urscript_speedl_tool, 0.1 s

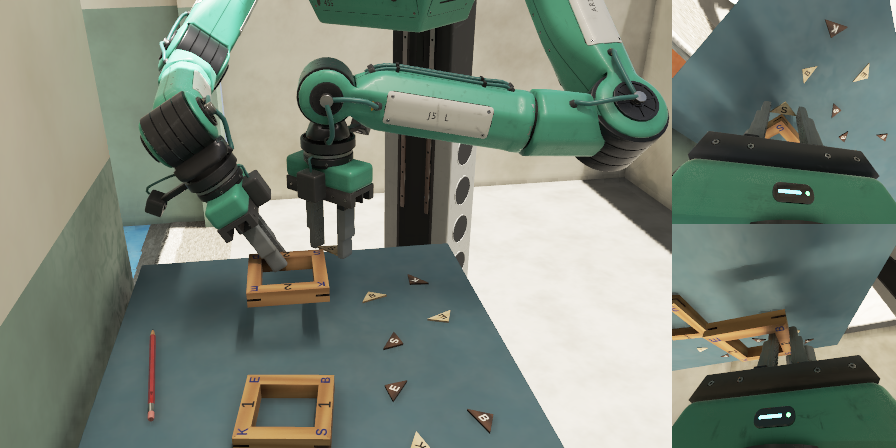R -90 403 745, 49 87 6, -9 -1 100, 17. L -18 398 769, -1 100 0, 76 0 -65, 39. Camera 492, -1 43 90, 100 3 0

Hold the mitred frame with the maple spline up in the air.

speedl(in_tool([0.000, 0.000, 0.000, 0.00, 0.00, 0.00]), a=5) # right
rq_move(255) # right
speedl(in_tool([-0.020, -0.008, 0.011, -0.03, -0.02, -0.04]), a=5) # left
rq_move(183) # left
